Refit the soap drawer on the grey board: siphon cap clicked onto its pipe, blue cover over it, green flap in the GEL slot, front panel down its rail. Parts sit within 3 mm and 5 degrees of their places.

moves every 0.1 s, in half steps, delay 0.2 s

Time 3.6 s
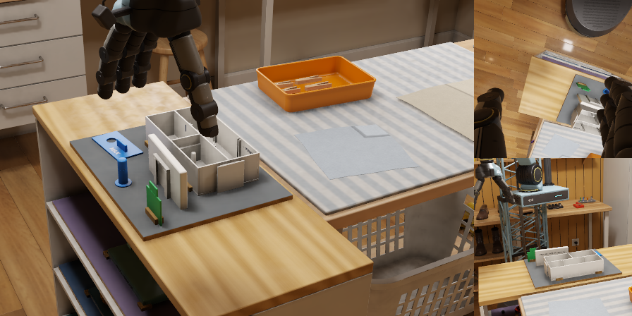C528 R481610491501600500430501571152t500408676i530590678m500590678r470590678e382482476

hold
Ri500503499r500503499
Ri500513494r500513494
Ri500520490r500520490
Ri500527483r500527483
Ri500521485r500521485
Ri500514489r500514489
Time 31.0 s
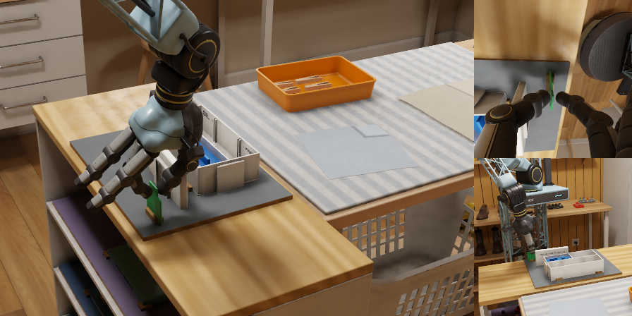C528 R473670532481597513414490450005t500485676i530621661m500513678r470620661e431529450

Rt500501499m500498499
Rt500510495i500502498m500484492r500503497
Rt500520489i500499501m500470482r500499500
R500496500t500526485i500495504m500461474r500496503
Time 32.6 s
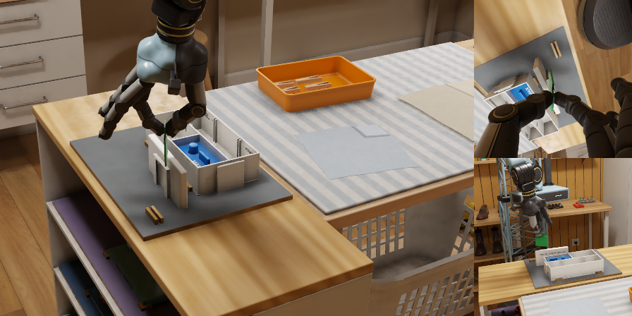C528 R477647548490598516401489500000t500489674i530597675m500508677r470603673e422514461

R524496595496568501500
R524494595495564502500
R526496596495564502500
R526498602495562502500
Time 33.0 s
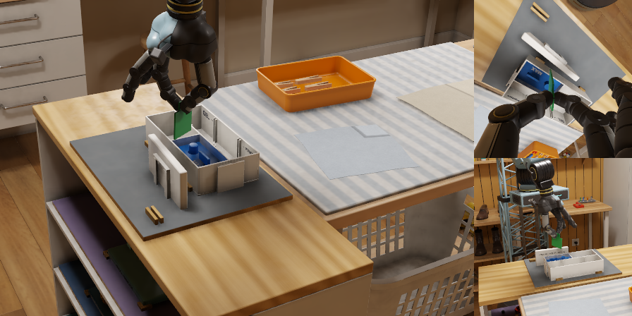C528 R482645569496599515413489549000t500489674i530595677m500508677r470603673e423511483

R526500607495558502500
R525508598497544501500
R522520582500528500500
R514526551500514500500
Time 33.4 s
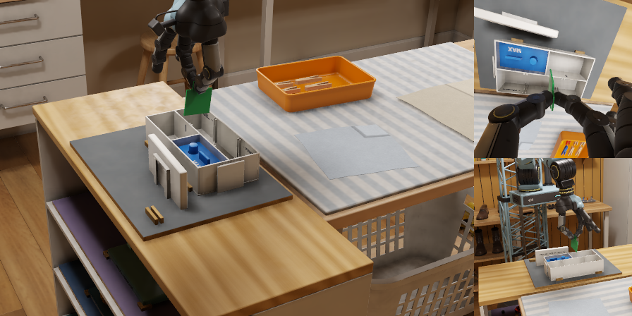C528 R489646594500599512446490583000t500489674i530595677m500508677r470603673e424516510

R508532526
R504524508
R500510500
hold
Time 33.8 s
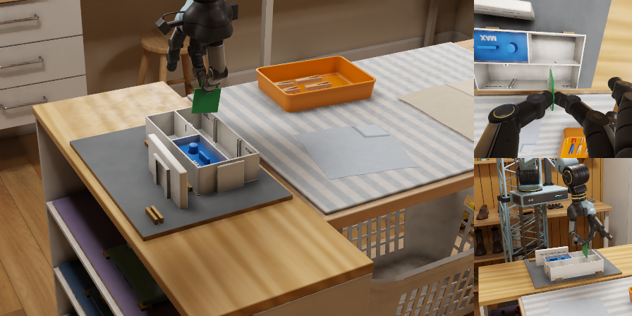C528 R491651601500599512451490587000t500489674i530595677m500508677r470603673e427521516

hold
R500500500
hold
hold
R498500499
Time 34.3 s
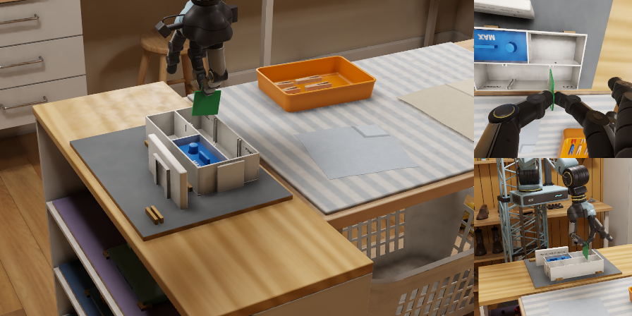C528 R491652601500599512451490586000t500489674i530595677m500508677r470603673e427522517

R496504501503500499500
R492506499504500499500
R494506500504500499500
R498508499
R500512500
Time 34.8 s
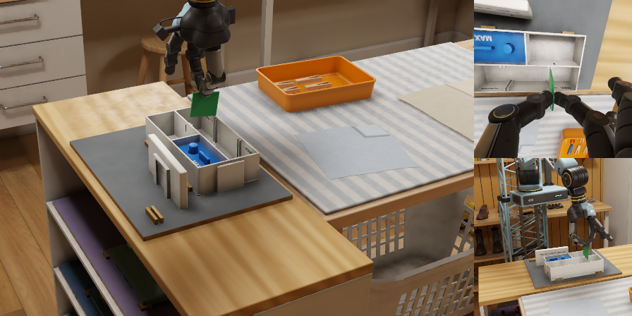C528 R490653601501599514451488586000t500489674i530595677m500508677r470603673e427521515

R502512501
R502510501
R500508500501500498500
R496510499501500496500
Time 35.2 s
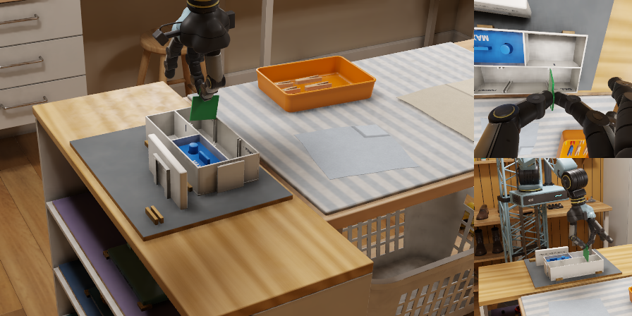C528 R490655601501599515451488586000t500489674i530595677m500508677r470603673e428522516

R493510495505500493500
R493508495506500489500
R492506493506500489500
R493508495505500491500
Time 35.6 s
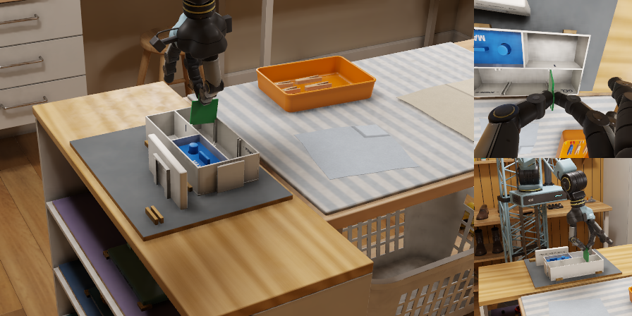C528 R489657601506598517450488586000t500489674i530595677m500508677r470603673e426520515

R495512496505500493500
R497512497505500493500
R496510499502500494500
R498510499
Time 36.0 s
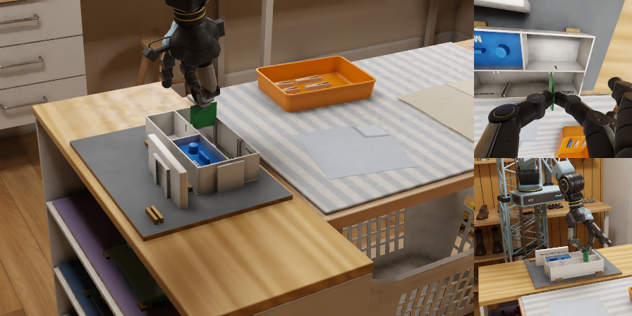C528 R488659600511597521449488585000t500489674i530595677m500508677r470603673e424518515

R500512500
R500512500
R498510499
R498510499
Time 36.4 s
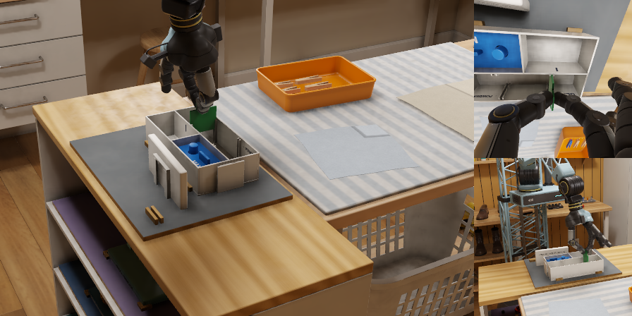C528 R488662600513597521449488585000t500489674i530595677m500508677r470603673e425519516

R500512500
R500512500
R500512500
R500510500
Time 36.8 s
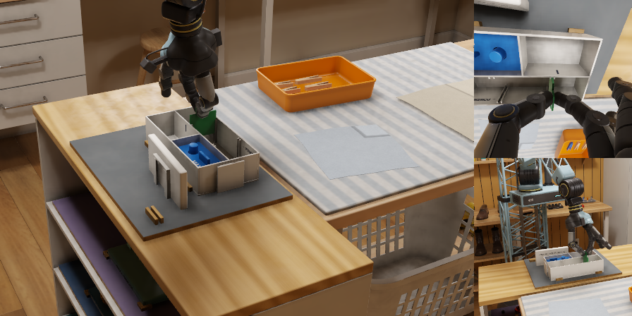C528 R488664600513597521449488585000t500489674i530595677m500508677r470603673e425520517

R500510500
R500512500
R500512500
R500512500
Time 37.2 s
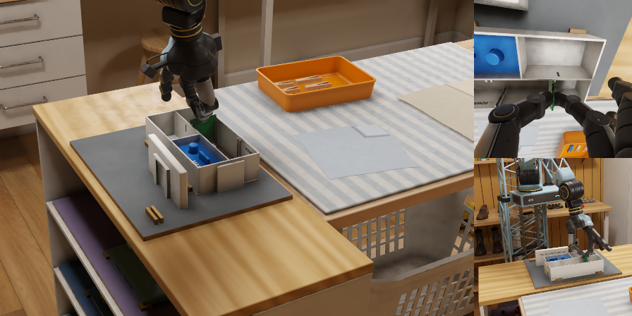C528 R488667600512597521449488585000t500489674i530595677m500508677r470603673e426521518

R501510498
R501508498
R500504500
R500502500
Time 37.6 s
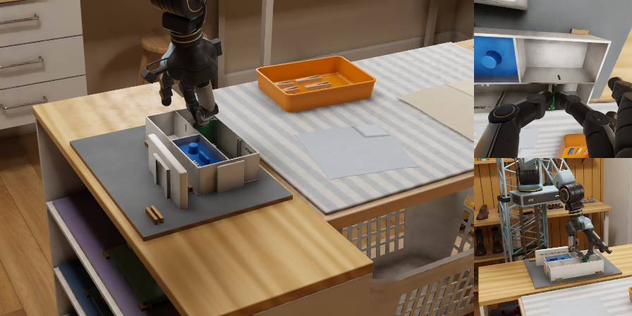C528 R488669600512597521449488585000t500489674i530595677m500508677r470603673e427522518

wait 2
R500500500t500516492m500474486r500503498
R500498500t500504498m500493497r500501500
Rt500499500m500500501
R500498500m500501500
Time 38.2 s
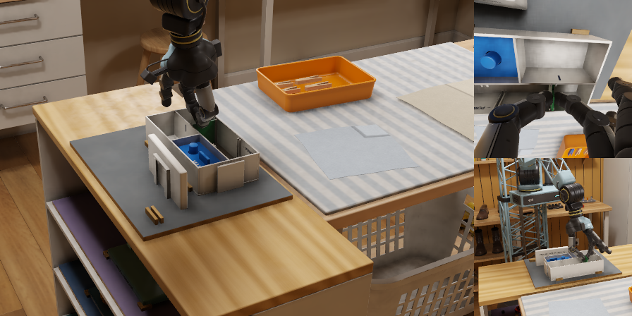C528 R488669600513597521449488585000t500489675i530595677m500509677r470603674e427522518

R500488500t500499500r500500501
R500478500m500500499r500498501
R500472500t500496500i500504498m500504499r500501500
R498472495500504500500t500491500i500515492m500509500r500510494
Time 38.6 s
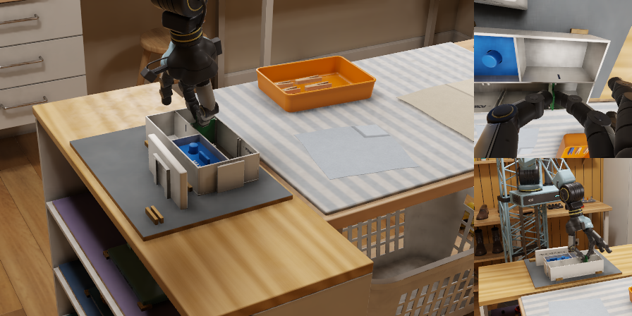C528 R488667600513597521449488585001t500487675i530595677m500511678r470603673e427522518

R491470478499526502500t500487500i500519489m500512500r500514490
R486470457499550504500t500490501i500518489m500510501r500514490
R483476447499564504500i500515489r500509493
R481488445498570506500i500510492
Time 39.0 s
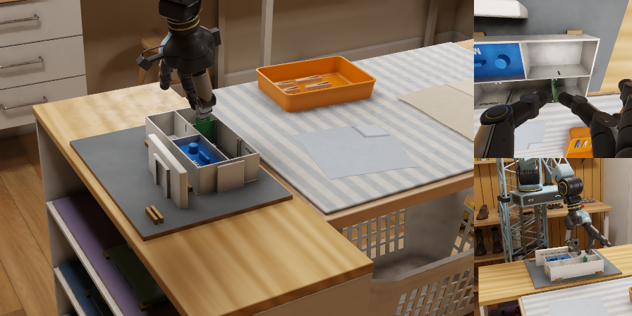C528 R486660595515597518466488593023t500476675i530613666m500522678r470613667e420514518

R483496447498572506500i500507494r500505496
R484496450496574505500t500499500r500505496
R483496452498574506500r500505496
R485496452498574506500i500501499r500505496
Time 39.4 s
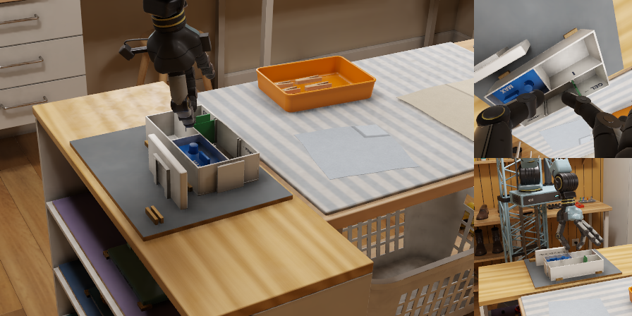C528 R483659584519598509519488597027t500474676i530624658m500524678r470620661e409507526

R484498448500572506500
R484498448501572504500
R481498440501572504500r500502498
R480498436501566504500
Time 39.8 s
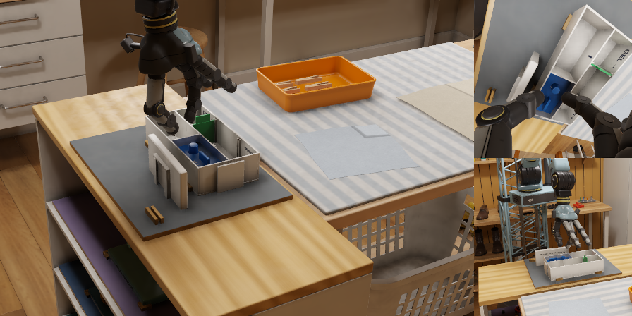C528 R480658574517599501562488577028t500473676i530624657m500524678r470623659e403504530

R483496441501544503500
R485496452499520502500
R491498471500506500500
hold
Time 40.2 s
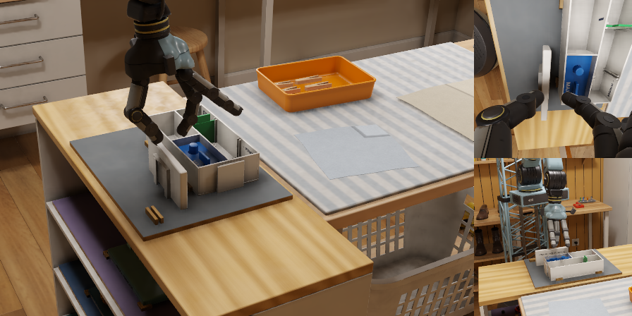C528 R475657560514599496588489545028t500473676i530625657m500524678r470623659e397500531

hold
hold
hold
hold
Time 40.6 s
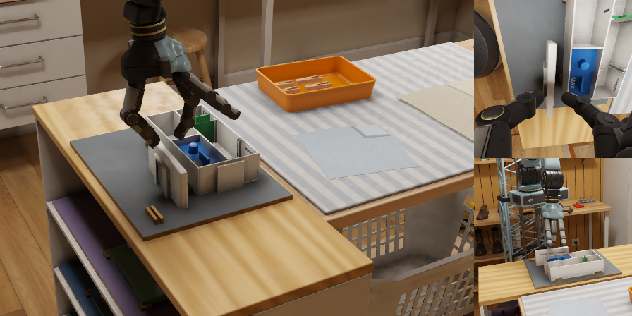C528 R475657559514599496589489545028t500473676i530625657m500524678r470623659e397500530

R499510502
R499520502
R499524502
R498522499
R498520499
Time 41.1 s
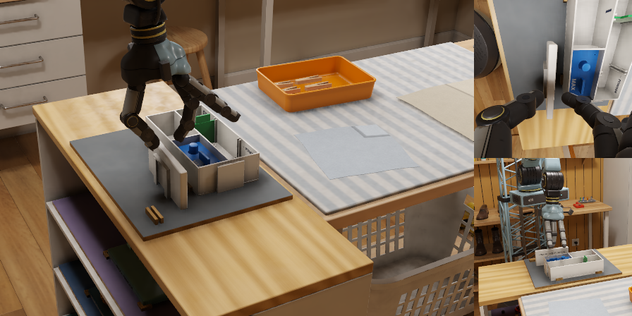C528 R475660559514599495589489545028t500473676i530625657m500524678r470623659e399502532

R500516500
R500514500
R500512500
hold
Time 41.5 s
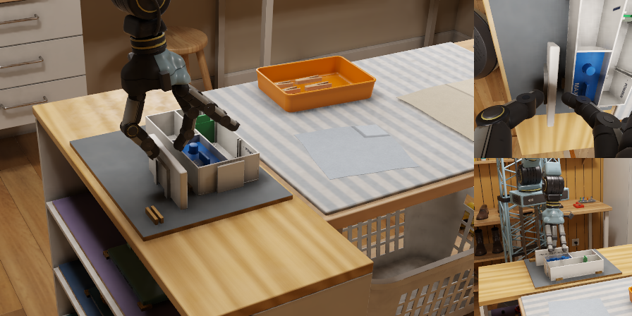C528 R475664559514599496589489545028t500473676i530625657m500524678r470623659e400504533

hold
hold
hold
hold
R500502500t500503500m500497500r500502498
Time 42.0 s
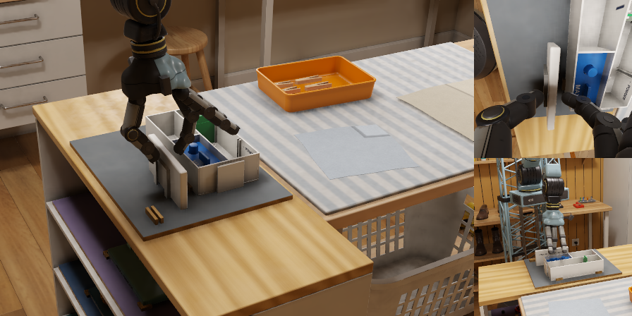C528 R475665559514599496589489545028t500473676i530625657m500524678r470623659e401504533

Rt500505500m500495500
R500502500m500495500
Rt500505500m500495500
Rt500505500m500495500
Rt500505500m500495500
